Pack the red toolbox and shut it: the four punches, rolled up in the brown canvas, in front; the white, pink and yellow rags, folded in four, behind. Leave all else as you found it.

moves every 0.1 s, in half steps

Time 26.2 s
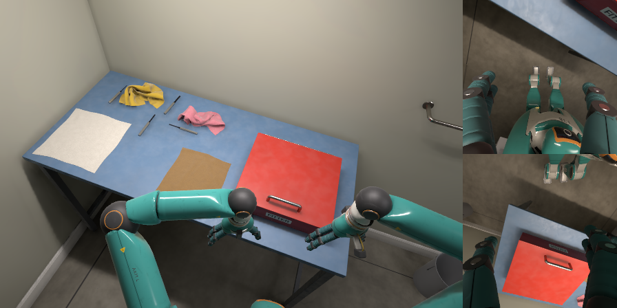C553 R585693325500600500400500491126t500425646i512574647m488574647e649642287 L515716335500600500600500509126t500575645i512426647m488426647e442669325

hold
hold
B499498502
B499495504
B498493505
B498491506
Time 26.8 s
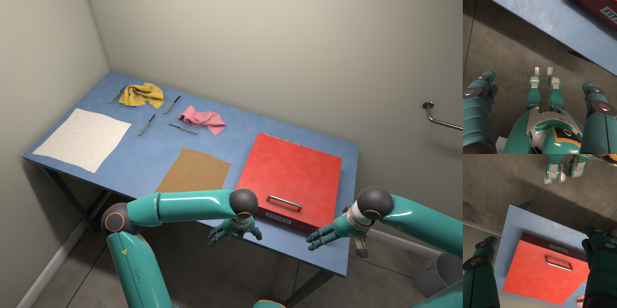C553 R586693326500600500400500490126t500425646i512574647m488574647e650642288 L516716334500600500599500510126t500575645i512426647m488426647e443669324

B497488508
B497486510
B496484512
B496483513
B495480515
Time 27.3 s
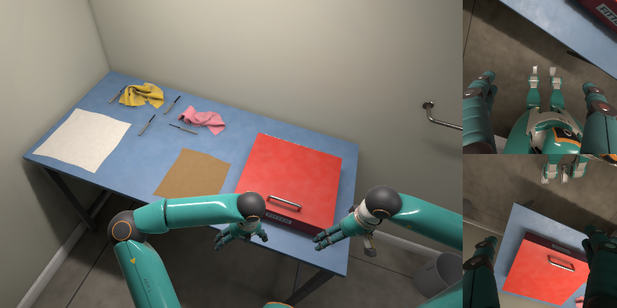C553 R591693326500600500401500486126t500425646i512574647m488574647e656642291 L521716332500600500599500514126t500575645i512426647m488426647e447669319

B495478516
B495476517
B494475518
B494473520
B493471522
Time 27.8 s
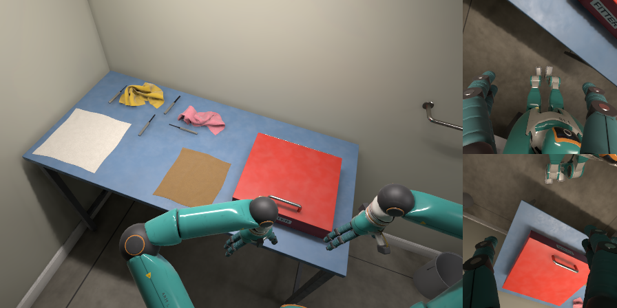C553 R599693328500600500402500479126t500425646i512574647m488574647e666642297 L529716329500600500598500521126t500575645i512426647m488426647e456669311

B493470523
B493468524
B493466524
B492465525
B492464526
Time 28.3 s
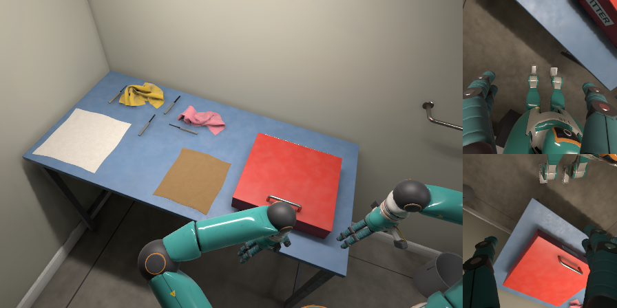C553 R609693331500600500405500470126t500425646i512574647m488574647e679642307 L539716325500600500595500530126t500575645i512426647m488426647e468669301

B491463527
B491463528
B491462528
B492460529
B492460529
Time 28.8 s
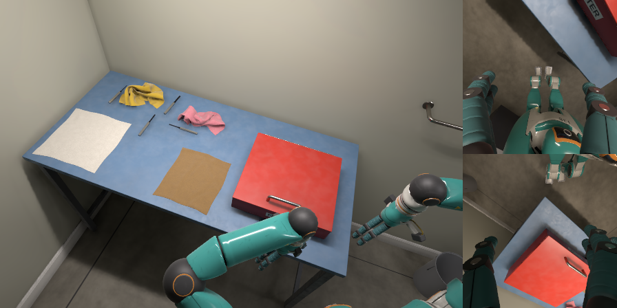C553 R621693336500600500408500460126t500425646i512574647m488574647e693642319 L552716322500600500591500540126t500575645i512426647m488426647e484669291

B491460530
B491459530
B491459530
B491459530
B491459530
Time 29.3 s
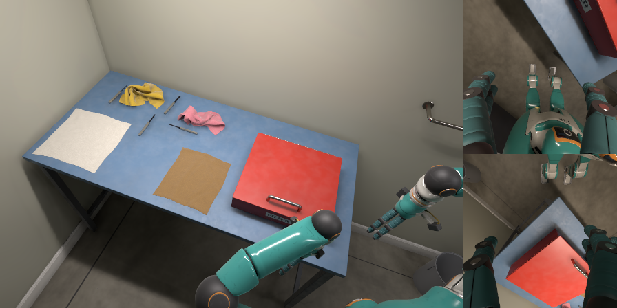C553 R633693343500600500413500450126t500425646i512574647m488574647e706642334 L566716321500600500586500551126t500575645i512426647m488426647e501669282

B491460530
B491461529
B491461529
B491461528
B491461528
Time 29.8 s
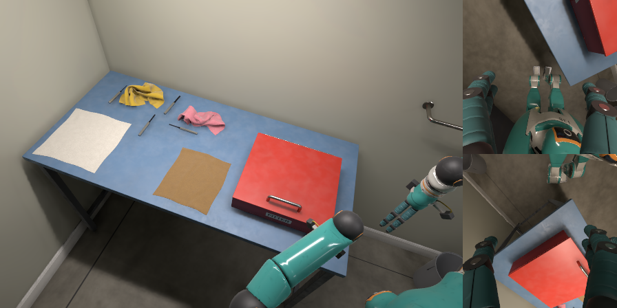C553 R643693350500600500419500441126t500425646i512574647m488574647e717642349 L579716321500600500580500560126t500575645i512426647m488426647e520669276

B492463527
B492463527
B492464526
B492466526
B493467525
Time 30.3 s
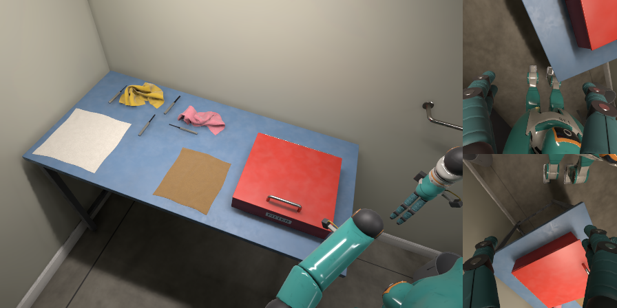C553 R652693358500600500426500433126t500425646i512574647m488574647e725642365 L591716323500600500574500567126t500575645i512426647m488426647e537669271

B493469523
B493470522
B493472521
B494474519
B494475518
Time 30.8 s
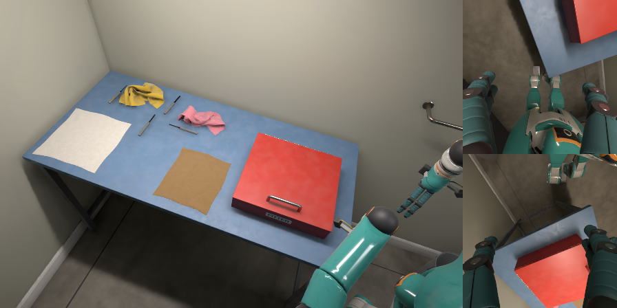C553 R658693364500600500431500427126t500425646i512574647m488574647e731642378 L600716325500600500568500573126t500575645i512426647m488426647e551669269

B495477517
B495479516
B495481514
B496483512
B497485510
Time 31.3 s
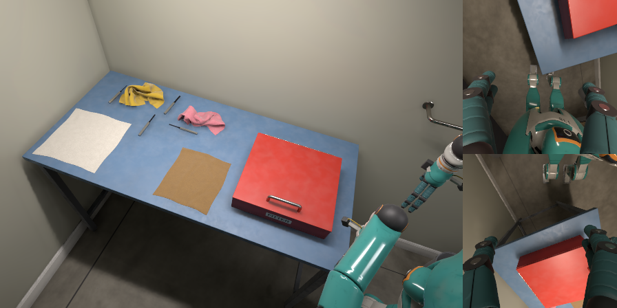C553 R663693369500600500435500424126t500425646i512574647m488574647e735642387 L607716327500600500564500577126t500575645i512426647m488426647e560669268

B497487509
B497490508
B498492506
B499494504
B499496503
